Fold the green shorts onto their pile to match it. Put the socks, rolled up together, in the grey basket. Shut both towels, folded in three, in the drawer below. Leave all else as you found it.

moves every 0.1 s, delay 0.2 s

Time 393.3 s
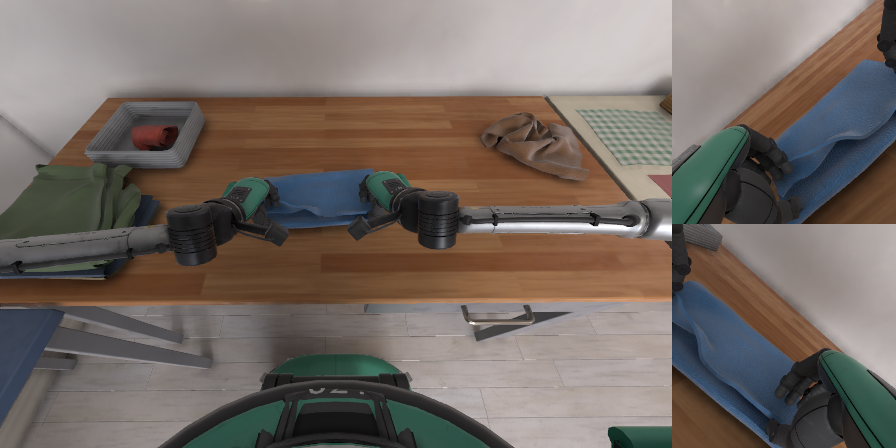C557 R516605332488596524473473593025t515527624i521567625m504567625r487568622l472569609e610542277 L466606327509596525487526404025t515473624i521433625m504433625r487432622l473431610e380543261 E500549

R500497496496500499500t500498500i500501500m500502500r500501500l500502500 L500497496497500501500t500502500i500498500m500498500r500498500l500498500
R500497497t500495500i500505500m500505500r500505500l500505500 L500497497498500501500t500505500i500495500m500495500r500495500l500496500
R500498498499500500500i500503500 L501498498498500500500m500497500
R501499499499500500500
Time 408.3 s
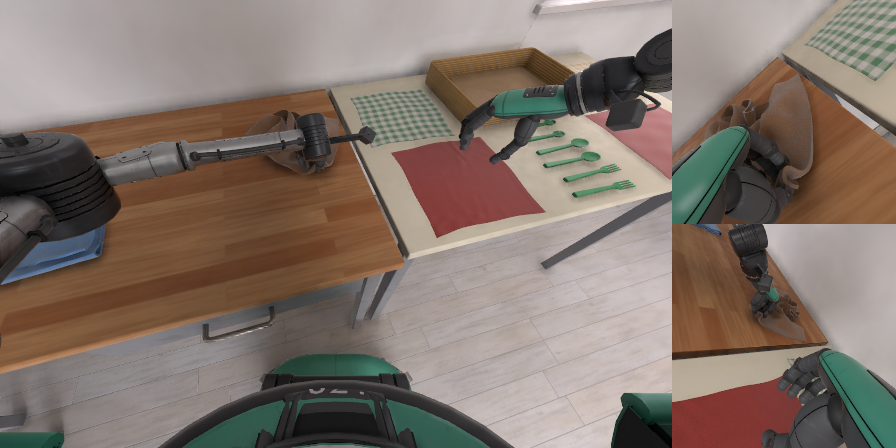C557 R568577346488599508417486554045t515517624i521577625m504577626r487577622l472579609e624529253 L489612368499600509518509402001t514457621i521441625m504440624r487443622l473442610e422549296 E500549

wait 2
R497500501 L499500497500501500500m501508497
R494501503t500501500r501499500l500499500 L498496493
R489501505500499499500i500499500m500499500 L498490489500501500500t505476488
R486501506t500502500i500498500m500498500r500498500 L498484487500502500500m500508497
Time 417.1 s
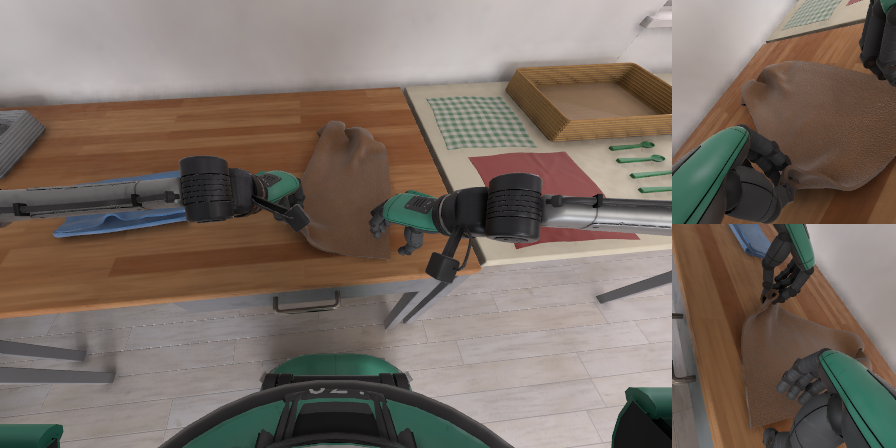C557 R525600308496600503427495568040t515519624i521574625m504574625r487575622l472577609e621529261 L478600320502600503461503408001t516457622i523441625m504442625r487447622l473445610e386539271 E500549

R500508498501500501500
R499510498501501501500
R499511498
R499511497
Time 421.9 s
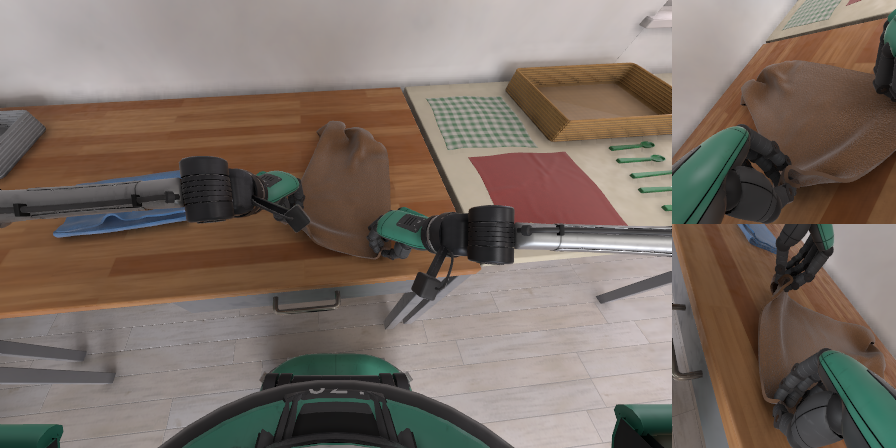C557 R523611307494600505428493569003t516544620i521561624m504563623r487562622l472565609e620534263 L478600319502600503461503408001t516457622i523441625m504442625r487447622l473445610e386539271 E500549

Rt500503499i500496499m500498500
R500502500t500505499i500495499r500499500l500499500
Rt501513494i500491497m500496499r500499500l500498500
R500503500t502515493i499489497m500495499r500499500
R499502500t502519491i499487496m500494499r500499500
Rt502519490i499487495r500499500
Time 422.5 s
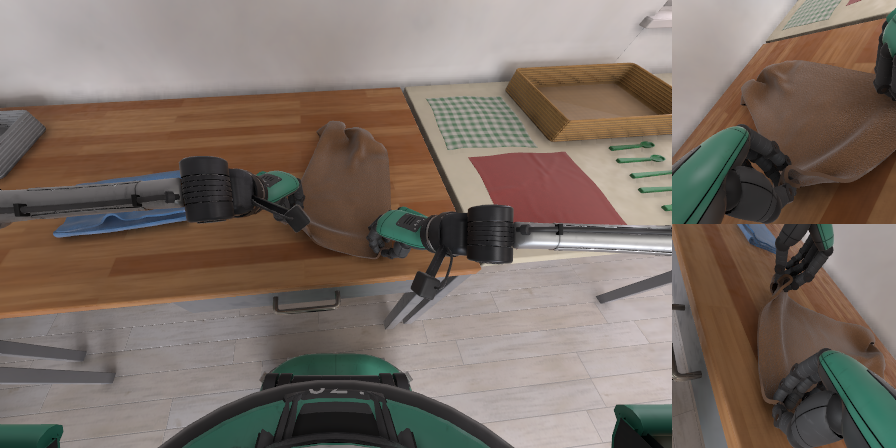C557 R523611308494600505428492569001t516544620i521560624m504561623r487560622l472562610e620534264 L478600319502600503461503408001t516457622i523441625m504442625r487447622l473445610e386539271 E500549

R500503501t503521490i500486495m501495499r500498500l500499500
R500503501t503521489i500485495m501495498l500498500
R500502500
Rm500495498r500499500l500498500
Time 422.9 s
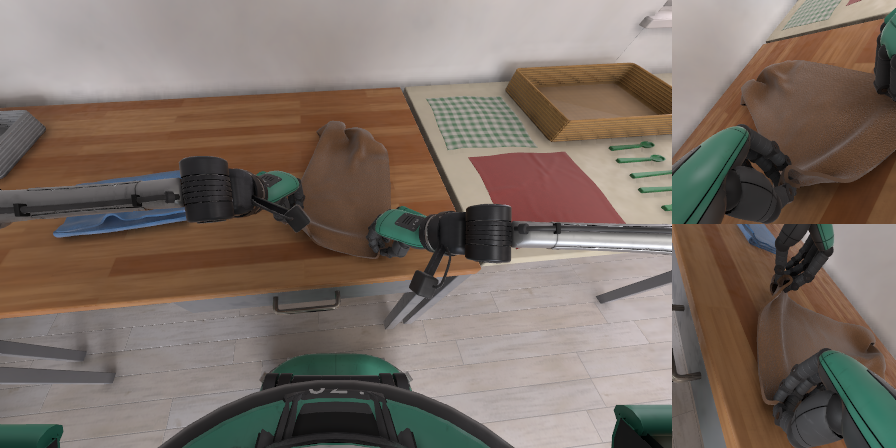C557 R523611308494600505428492569000t517545621i521559624m505558623r487557622l472560609e619535264 L478600320502600503461503408001t516457622i523441625m504442625r487447622l473445610e386539271 E500549

Rt502522489r500499500
Ri499484494m500495498r500499500
Rr500499500l500499500
Rm500495498r500499500
Rt502522488r500499500
Rm500495499
Rt502523488
Ri499483494r500499500l500499500
hold
R500499501500500500500
R499499502t502524487m500495498r500499500
R499497503500501499500i498482493l500499500
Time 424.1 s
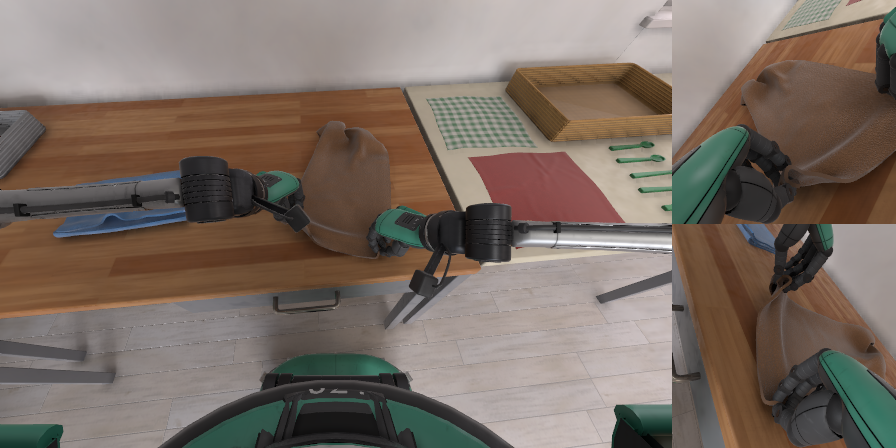C557 R522610308494600505428492569000t517545621i521559625m504555623r487555622l472556609e619534264 L478600320502600503461503408001t516457622i523441625m504442625r487447622l473445610e386539271 E500549

R500493505500503499500r500499500
R500489507501503500500
R500486508501503500500m501497499
R500485508500504500500
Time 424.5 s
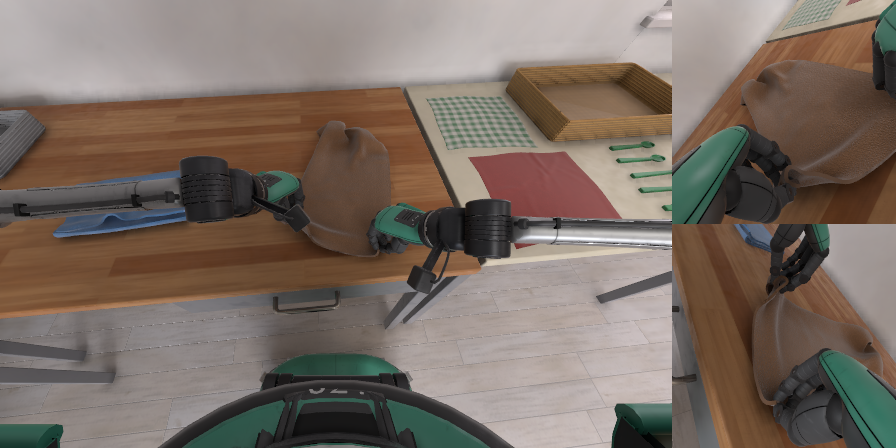C557 R522608310495600505430493571000t515546621i519559625m504553622r487554622l472556609e619534265 L478600319502600503461503408001t516457622i523441625m504442625r487447622l473445610e386539271 E500549

R500485509500504500500i501481493
R500486508500504501500
R500488507500503500500
R500490506501502500500t503524487r500499500l500499500
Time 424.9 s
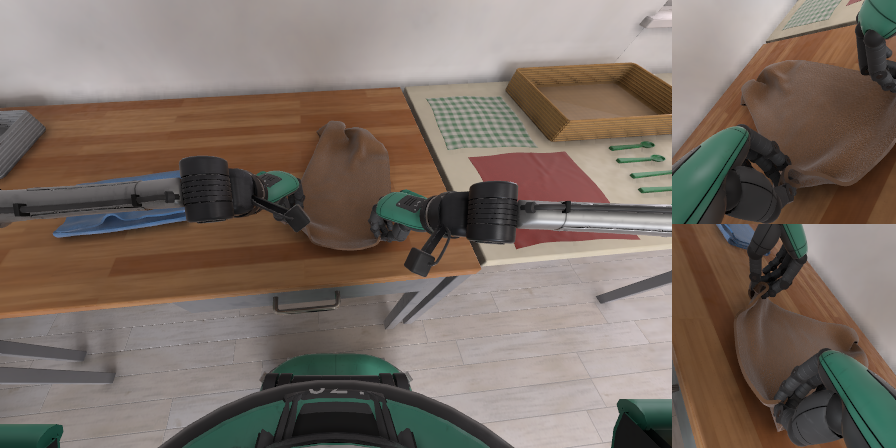C557 R522602313495600506434492574000t516546621i521560625m504552622r487553622l472555609e619532265 L478600319502600503461503408001t516457622i523441625m504442625r487447622l473445610e386539271 E500549

R500492505501502500500
R500495503m500498499
Ri497480492
hold
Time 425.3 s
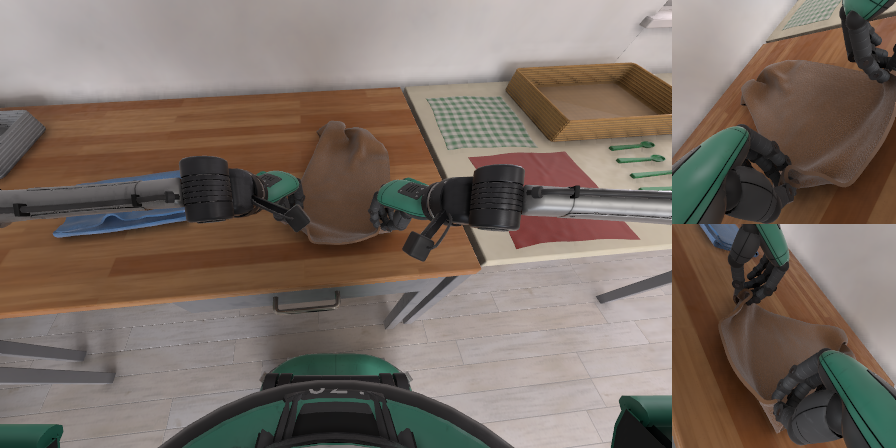C557 R522599316495600507436491576000t516547621i522560626m505551622r487553622l472555609e619531266 L478600319502600503461503408001t516457622i523441625m504442625r487447622l473445610e386539271 E500549

hold
Ri500479492
R500499500 L500499500
R500496502 L499496502501500500500
R500492506501501501500r500499500 L499492504
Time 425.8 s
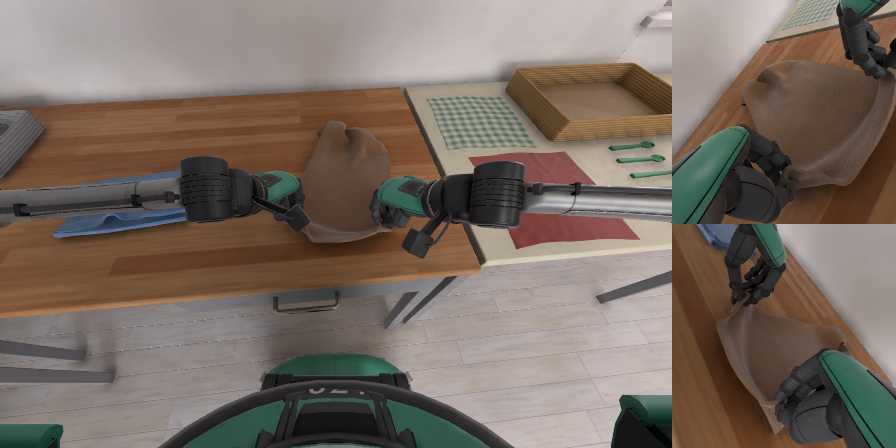C557 R522598316495600507436492577000t514548621i520560626m504550622r487553622l472555609e619531266 L478600319502600503461503408001t516457622i523441625m504442625r487447622l473445610e386539271 E500549

R500487510501502501500l501499500 L498487505502501500500
R500483513501502501500 L498483507502501499500
R500479515502502501500 L498478510503501499500
R500477516502502502500e498490502 L497476511503501499500
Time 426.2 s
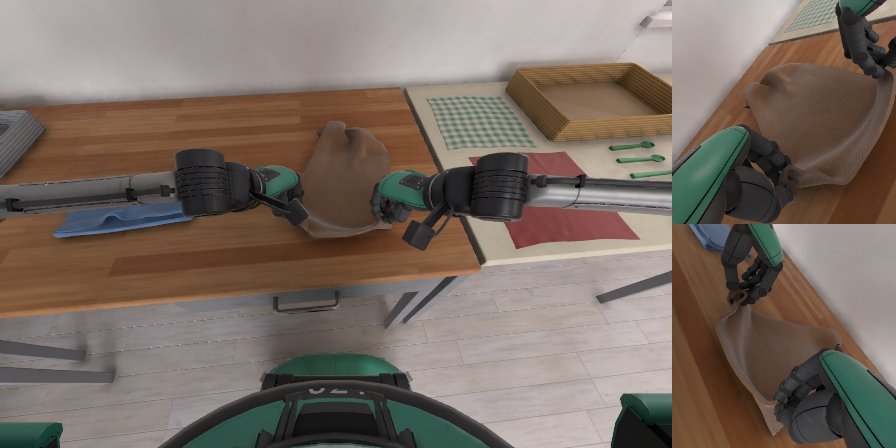C557 R522595318494600508438490577000t515547621i520560626m504550622r487552622l472554609e619530266 L477597321502600505461505408001t516457622i523441625m504442625r487446622l473445610e385538271 E500549

R500476517502502502500e499488502 L497475512503500498500
R500476517502502501500 L497476512503500498500
R499476517502502501500 L497476512503501499500
R499476517502502502500 L497475511503501499500
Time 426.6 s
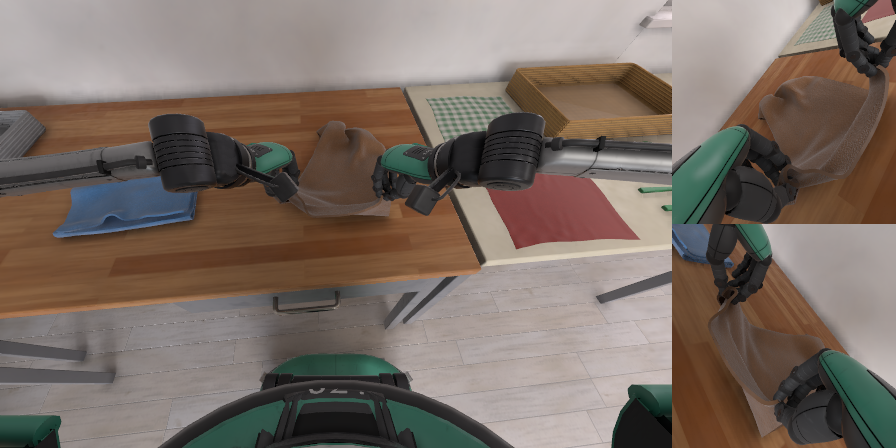C557 R522584326492599511440487579000t515547621i520560626m504550622r487552622l473554609e618525267 L476586326504599509461510409001t516457622i523441625m504442625r487446622l473445610e384534269 E500549

R500476517502502502500 L497474511504501498500
R500475516502502502500 L497475512504501498500e499490498
R500475516502503501500 L497475513503501499500m501509496
R500476516502503501500 L497475512503500499500
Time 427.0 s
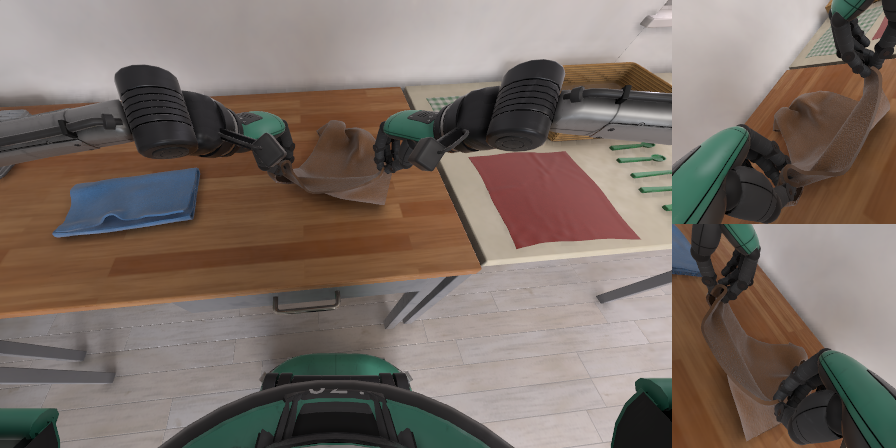C557 R522574333490599514443483580000t515547621i520560626m504550622r487552622l473554609e617522268 L475575332506599514459516410001t516457622i523441625m504442625r487446622l473445610e383531268 E500549

R499476516502502502500 L498475512504500499500
R499476516503502502500 L498475513504500498500
R499475516504502502500e497490503 L498474512503500498500t503474486
R499475515504501502500 L497474512503500498500
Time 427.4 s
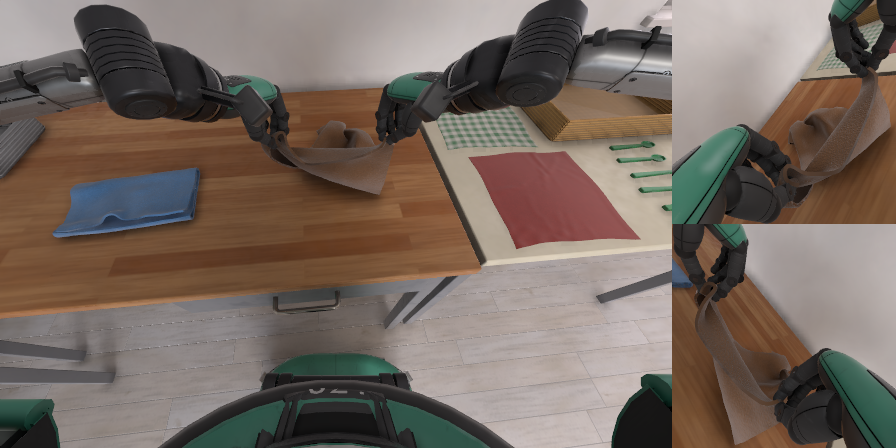C557 R522565340489598516446480582000t515547621i520560626m504551622r487552622l473554609e615520270 L474566337508598519459520411001t516457622i523441625m504442625r487446622l473445610e383528269 E500549

R499475515503501502500 L497474513504500499500
R499475515503502502500 L498474513504499499500
R500475515504502502500 L498474513504499498500e502491502
R500475514504502502500 L498474513504500498500
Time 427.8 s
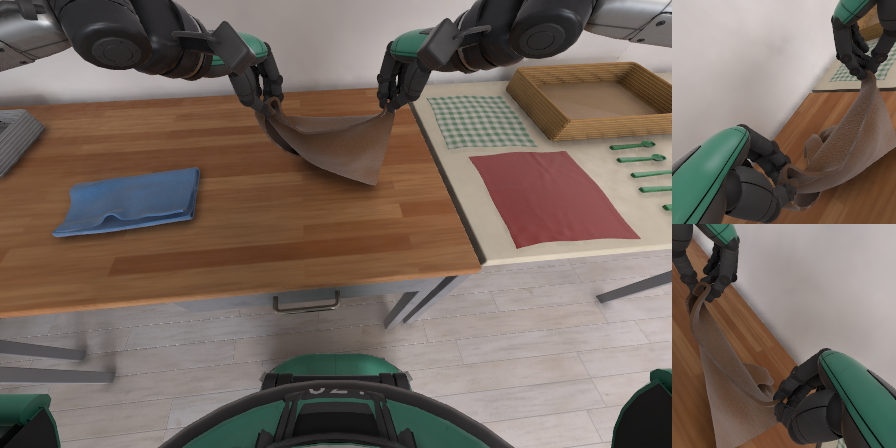C557 R521554346486597521448475582000t515547621i520560626m504551622r487552622l473554609e614516271 L473555342510597523460525412001t516457622i523441625m504441625r487446622l473445610e384526269 E500549

R499474513504502502500 L498474513504500498500
R499474514504502502500 L498474513504499498500
R500475515504502502500 L498473513505499498500
R499475514504501502500 L498474513504500499500
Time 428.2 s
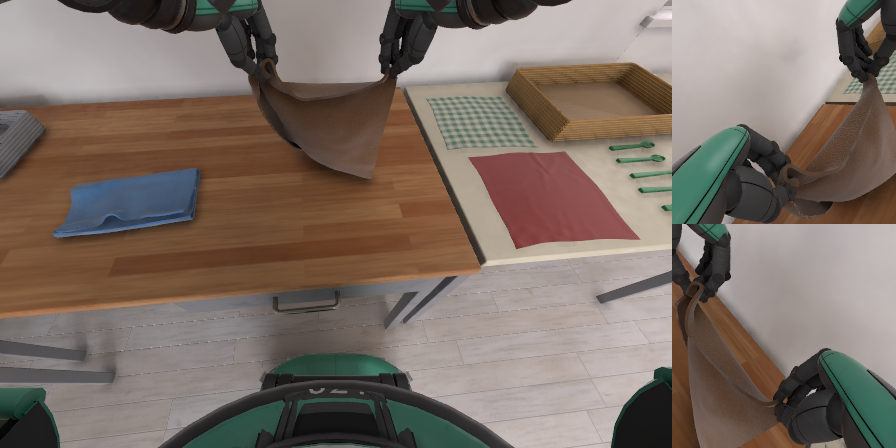C557 R520544353484595527451469582000t515547621i520560626m504551622r487552622l473554609e612514273 L472544349512595529461531413000t516456622i523440625m504441625r487446622l473445610e385523271 E500549

R499475514504501502500 L498474514504500499500
R499475514504502502500e492490505 L498474514504499498500
R499475514504502502500 L498474514504499498500
R499475515504502502500 L498474514504500498500e505490504
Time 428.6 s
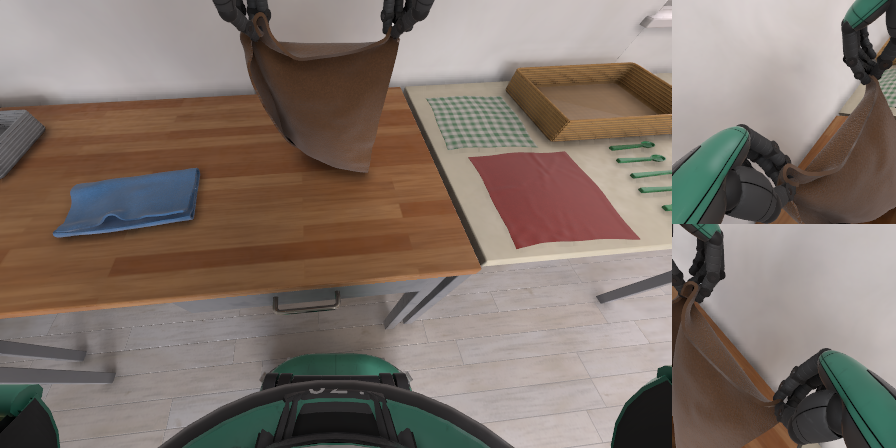C557 R520533359482593532454463581000t515548621i520560626m504551622r487552622l473554609e609511275 L471533355514593534463537415000t516456622i523440625m504441625r487446622l473445610e386521273 E500549

R499475515504502502500 L498474514505500498500e505492504
R500476515504502502500 L498475514505499499500e507492506
R499477516503501502500 L498476515504499499500
R499476516503501502500 L499476516504499498500
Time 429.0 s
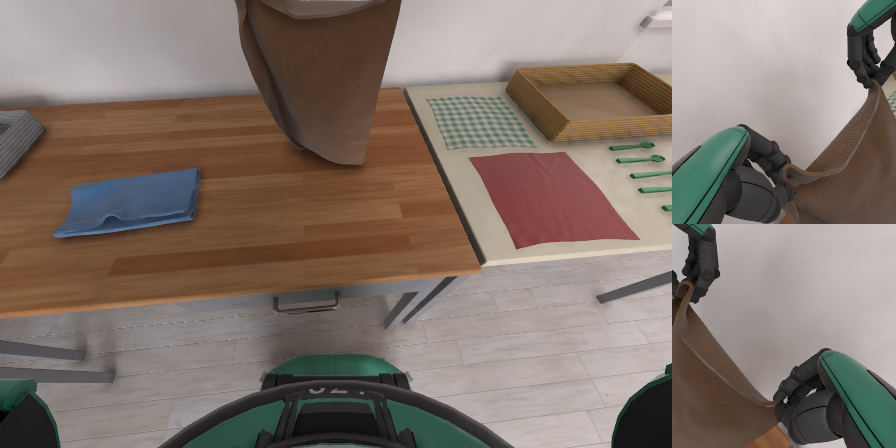C557 R519522366480590538458457580000t515548621i520560626m504551622r487552622l473554609e606508277 L471522361517590539464543417000t516456622i523440625m504441625r487446622l473445610e389518275 E500549

R499477516504502502500 L498476516504499498500
R499476517504502502500 L498476516504499499500
R499476517504502502500 L498476516504499499500
R499476516504502501500 L498476516504499498500
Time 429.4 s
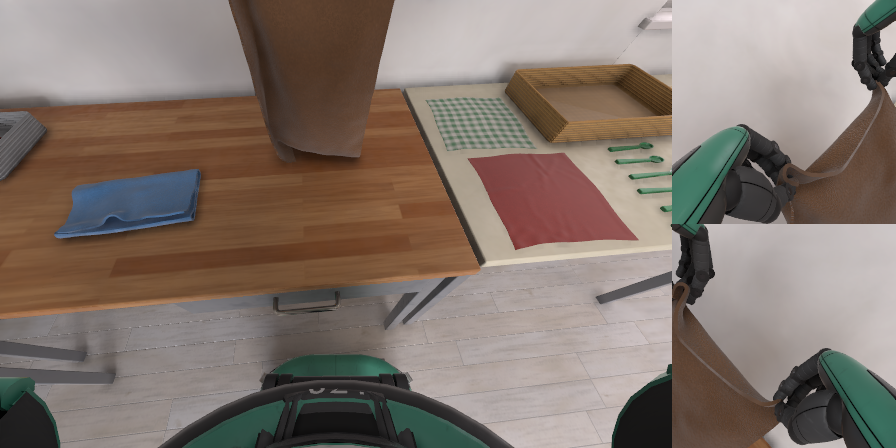C557 R519513373478588542460453579000t515548621i520560626m504551622r487552622l473554609e602505280 L470512369518588544467548419000t516456622i523440625m504441625r487446622l473445610e392515278 E500549

R499477517504502501500 L498476516504499498500
R499477518504502502500 L498477517504499499500
R498477518504502502500 L499477518504499499500
R499477517504502501500 L499477517504499499500
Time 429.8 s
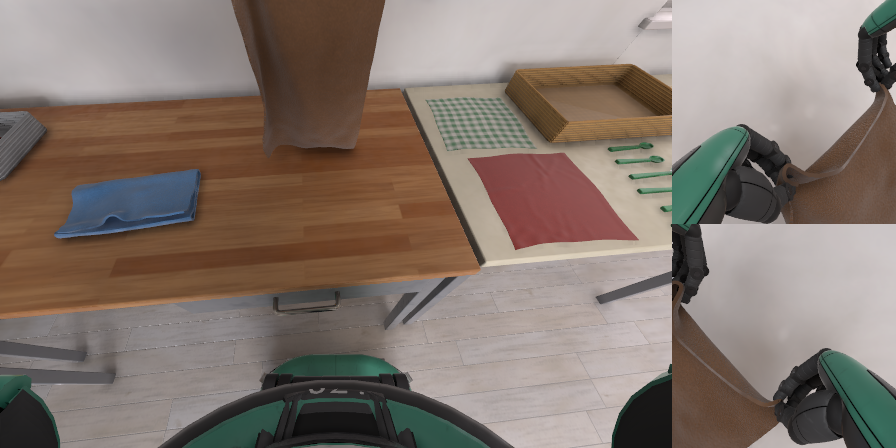C557 R518502382478585548464447577000t515548621i520560626m504551622r487552622l473554609e595502285 L469501377519585550469553421000t516456622i523440625m504441625r487446622l473445610e398512283 E500549

R499480515503501501500 L498479515504500499500e511490505
R499482513503501501500e487493504 L498483513503500499500
R499487510503501501500e491494502 L498487510502499499500
R499489506502501501500e494494500 L500489506502499499500
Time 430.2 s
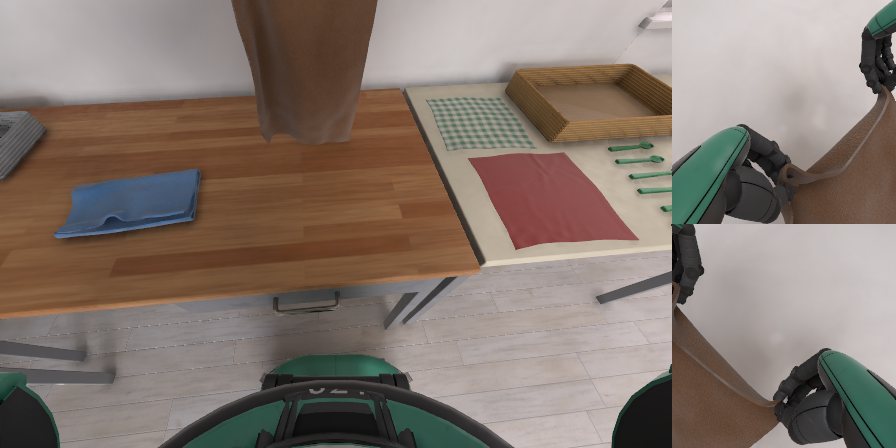C557 R517492389477582552466443575000t514548621i520560626m504551622r487552622l473554609e588499287 L469491384520582553470557424000t516456622i523440626m504441625r487446622l473445610e403508285 E500549

R500497503 L500496502
hold
hold
hold
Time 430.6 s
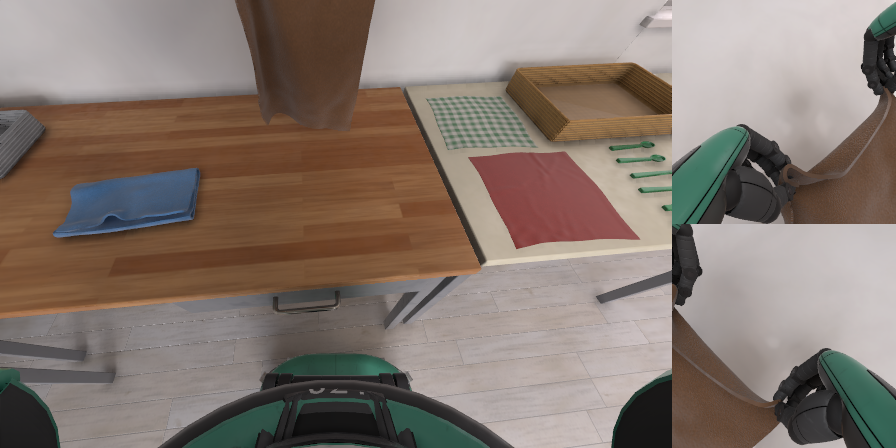C557 R517489392477581553468442575000t514548621i520560626m504551622r487552622l473554609e586498288 L469488387520581555471559424000t516456622i523440626m504441625r487446622l473445610e405507286 E500549

hold
hold
hold
hold
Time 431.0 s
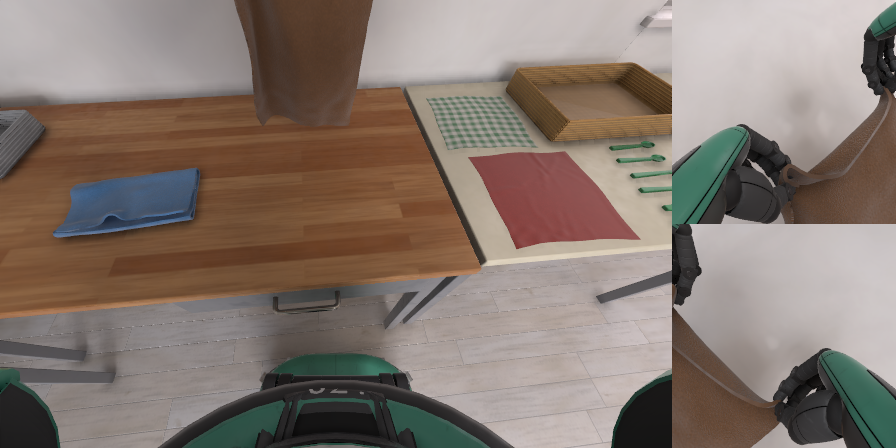C557 R517489392477581554468442574000t514548621i520560626m504551622r487552622l473554609e587498288 L469488387520581555471559424000t515456622i523440626m504441625r487446622l473445610e405507286 E500549

hold
hold
hold
hold
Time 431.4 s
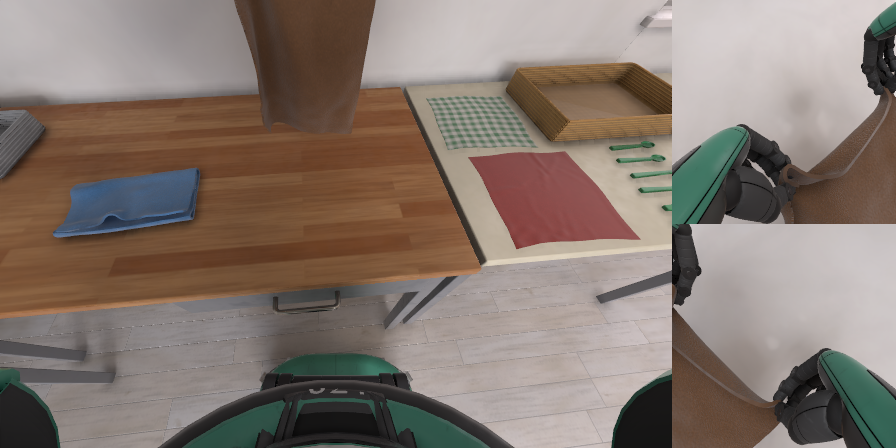C557 R517489392477581554468442574000t514548621i520560626m504551622r487552622l473554609e587498288 L469488387520581555471559424000t515456622i523440626m504441625r487446622l473445610e405507286 E500549

hold
R501499499 L500499500
hold
hold
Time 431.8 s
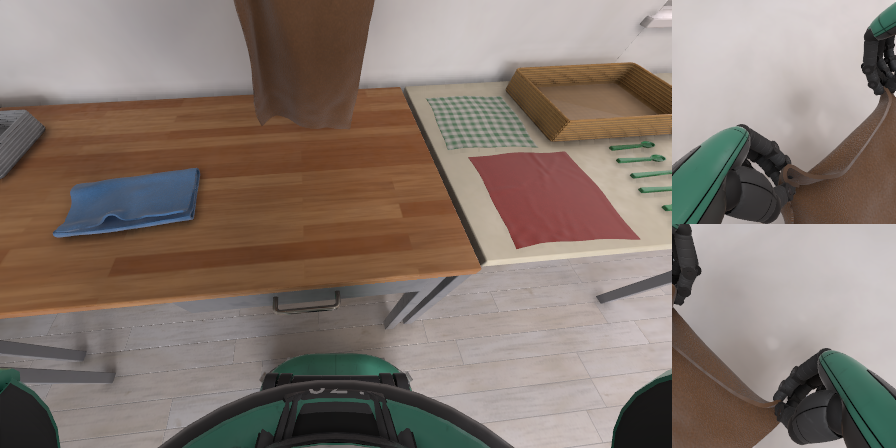C557 R517489392477581554468442575000t514548621i520560626m504551622r487552622l473554609e587498288 L469488387520581555471559424000t515456622i523440626m504441625r487446622l473445610e405507286 E500549

L501499499
R500499500
hold
hold
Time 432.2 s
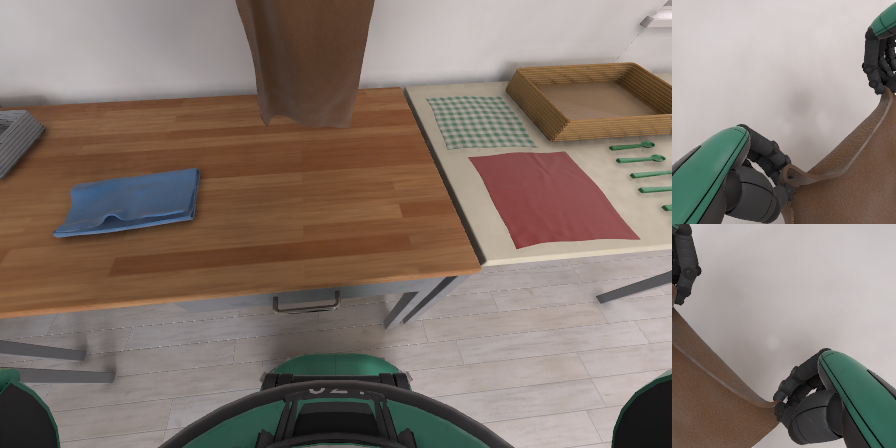C557 R517489391477581554468442574000t514548621i520560626m504551622r487552622l473554609e587498288 L469488387520581555471559424000t515456622i523440626m504441626r487446622l473445610e405507286 E500549

hold
R500500500 L500500501501501501500
R499501501501501500500 L499501502501502503500
R498502503 L499503503501503504500
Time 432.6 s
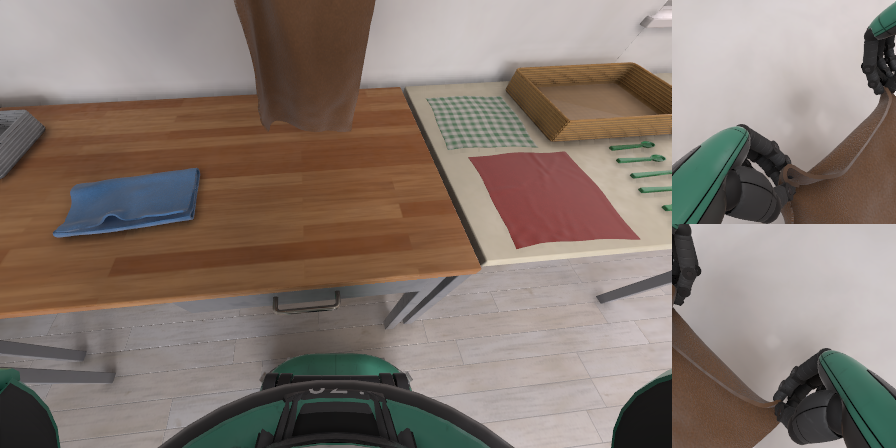C557 R517489392477581554468442574000t514548621i520560626m504551622r487552622l473554609e587498288 L469488387520581555471559424000t516456622i523440626m504441625r487446622l473445610e405507286 E500549

R498502505 L499504503502504505500
R498502506500501500500 L498505504502505507500
R497503506501501501500 L497505505502506508500
R497504506501501501500 L498505506502506508500
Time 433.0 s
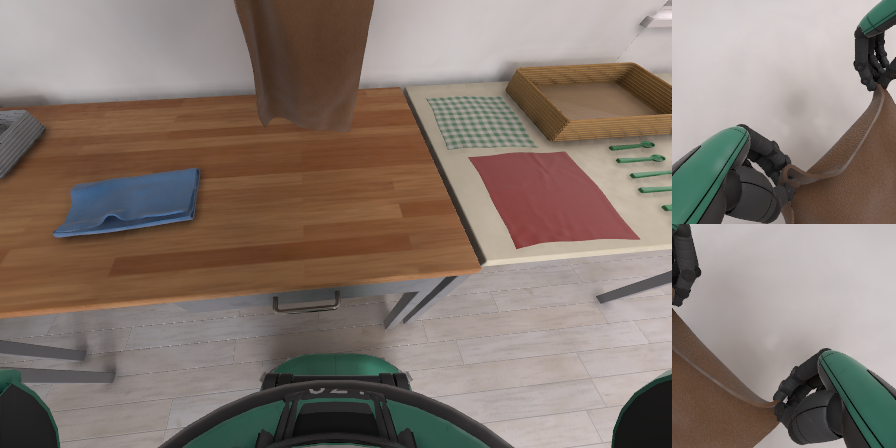C557 R517490393477581554469441574000t514548621i520560626m504551622r487552622l473554609e585498289 L468490388518581556463558427000t516456622i523440626m504441625r487446622l473445610e405507287 E500549

R498504507501501500500 L498505506502506508500
R497504507501502500500 L498506505502506509500
R496504506 L497506505503505509500
R497503506501501500500 L497506505503505508500
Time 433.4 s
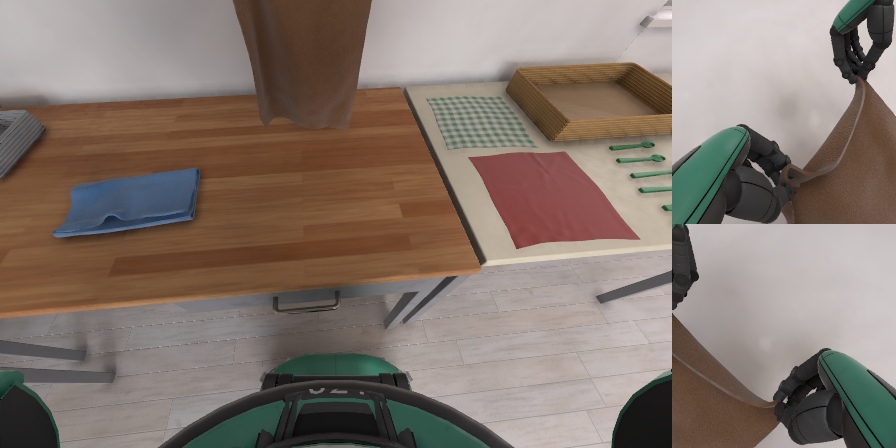C557 R516491396478580556470440574000t514548621i520560626m504551622r487552622l473554609e583499290 L467492391513581557450555433000t516456622i523440626m504441625r487446622l473445610e407508288 E500549

R498503507501501500500 L498505506502506508500
R497504507 L498505506502506508500
R497504507501501500500 L498506505502506508500
R497503506501502500500 L498506505502506509500
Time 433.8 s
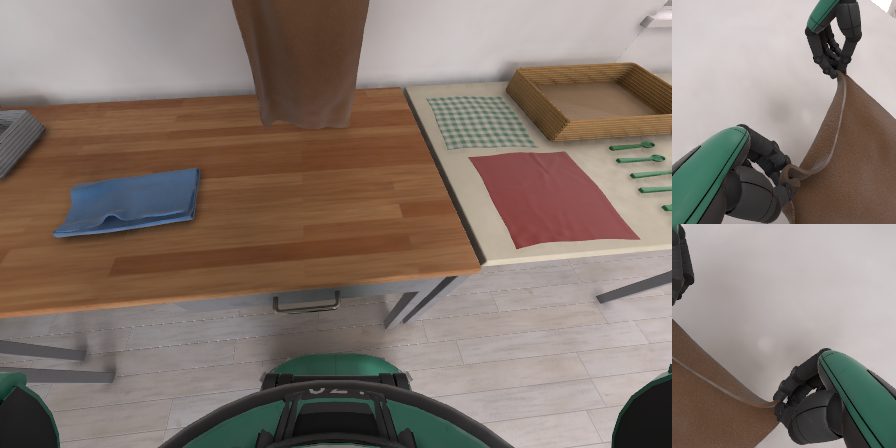C557 R514493399478579557471439574000t514548621i520560626m504551622r487552622l473554609e581500291 L466495393508581559440551438000t516456622i523440626m504441625r487446622l473445610e408509289 E500549

R497503506 L498506505502506509500
R497503506501501500500 L498505505502505507500
R498503505 L498504504502504506500
R499502504500501500500 L498503503502503505500
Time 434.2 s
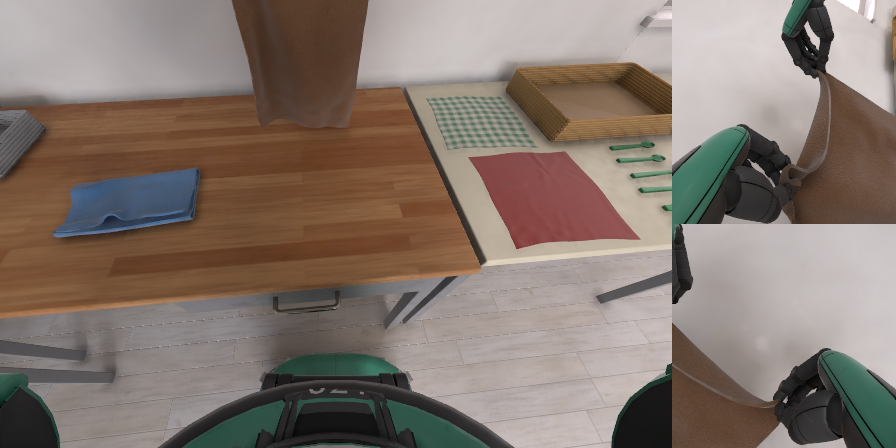C557 R513495403479579558473439574000t514548621i520560626m504551622r487552622l473554609e578501293 L465498396502579561428543446000t517456622i523440625m504442625r487446622l473445610e411509291 E500549

L499502502501503504500
R499499500
hold
hold
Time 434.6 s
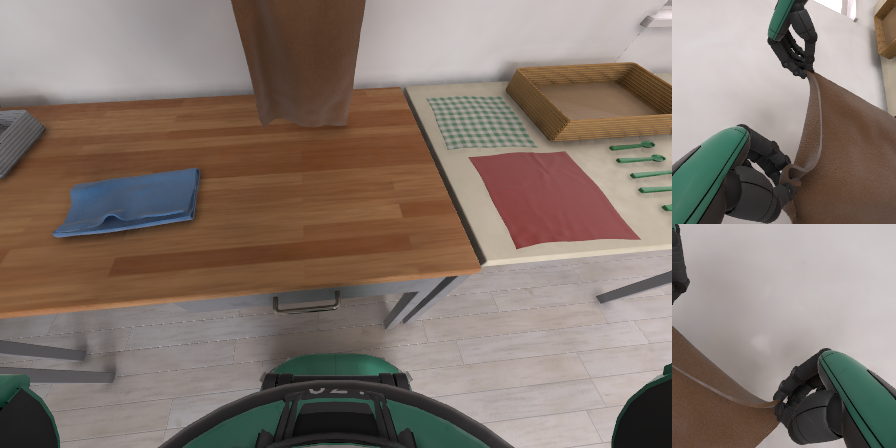C557 R512496404480579558474439574000t514548621i520560626m504551622r487552622l473554609e577501293 L464499398500578562423540450000t517456622i522440625m504442625r487446622l473445610e412510291 E500549

L500499499
hold
hold
hold
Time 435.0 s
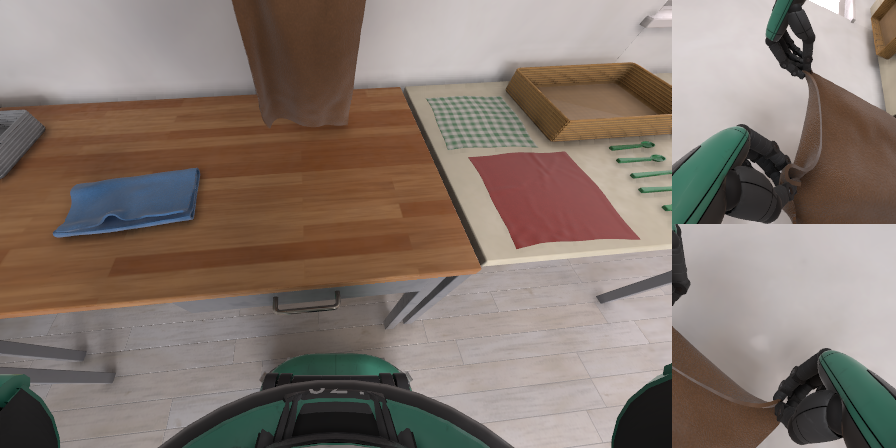C557 R512496404480579558474439574000t514548621i520560626m504551622r487552622l473554609e577501293 L464499398500578562422539451000t517456622i522440625m504442625r487446622l473445610e412510291 E500549

hold
R500500500
hold
hold
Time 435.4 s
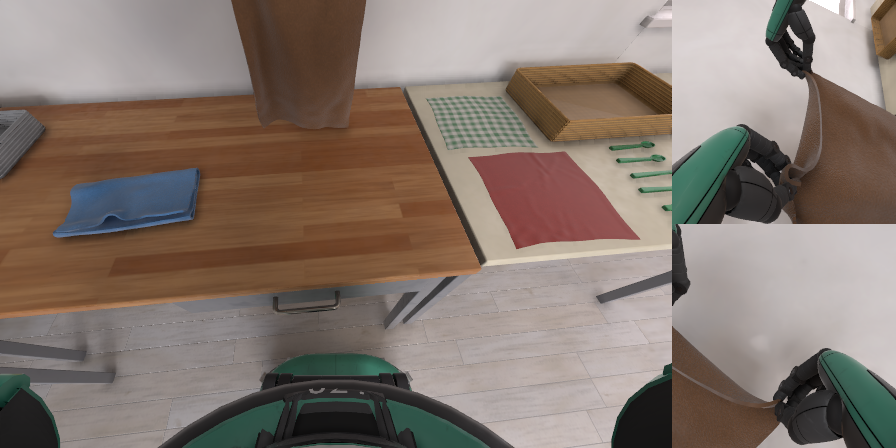C557 R512496404480579558474439574000t514548621i520560626m504551622r487552622l473554609e577501293 L464499398500578562422539451000t517456622i522440625m504442625r487446622l473445610e412510291 E500549

hold
hold
hold
hold
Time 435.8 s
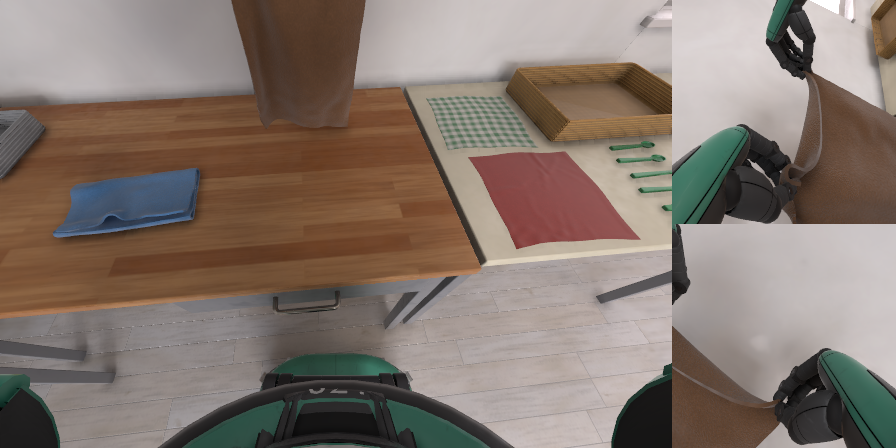C557 R512496404480579558474439574000t514548621i520560626m504551622r487552622l473554609e576501293 L464499398500578562422539451000t517456622i522440625m504442625r487446622l473445610e412510291 E500549

hold
hold
R502502498 L501502498
R503504496 L503504497
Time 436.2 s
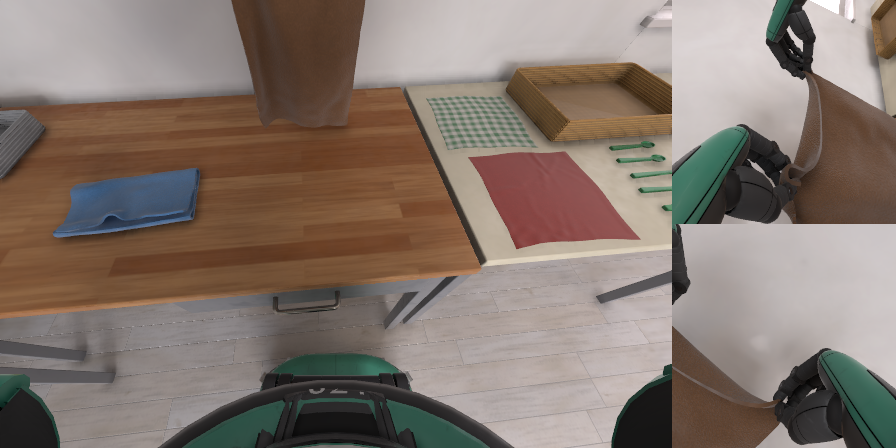C557 R512496404480579558474439574000t514548621i520560626m504551622r487552622l473554609e576501293 L464499398500578562422539451000t517456622i522440625m504442625r487446622l473445610e412510291 E500549

R505508495 L505508496
R507510494 L506510494499500500500
R509513492499500500500 L508513492498500500500
R510513490498500500500e517500492 L509513490
